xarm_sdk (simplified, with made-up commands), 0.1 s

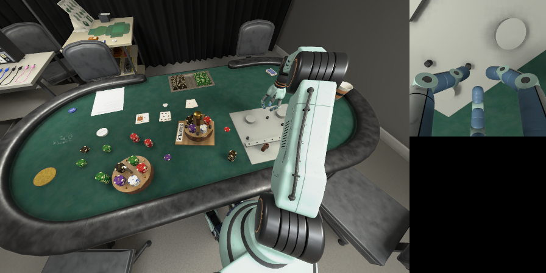R 426 -442 891, -1 1 -100, 100 6 -1, 27, tips 0 -22 146, 19 11 147, -19 11 147. Base. Camera 39 179 1477, 51 -25 -83, -44 -90 0
arm.set_servo_cartesian([425.7, -442.3, 890.5, -179.6, -0.4, 93.5])
arm.set_gripper_position(164)
arm.move_thumb(0.0, -21.8, 146.4)
arm.move_index(18.7, 11.0, 146.7)
arm.move_middle(-18.6, 11.0, 146.7)
base.move(0.0, 0.0, 0.0)

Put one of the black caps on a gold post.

arm.set_servo_cartesian([424.4, -477.3, 874.5, -179.7, -0.1, 93.5])
arm.set_gripper_position(167)
arm.move_thumb(0.0, -22.0, 146.5)
arm.move_index(18.9, 11.2, 146.8)
arm.move_middle(-18.8, 11.2, 146.9)
base.move(0.1, -0.1, 0.0)
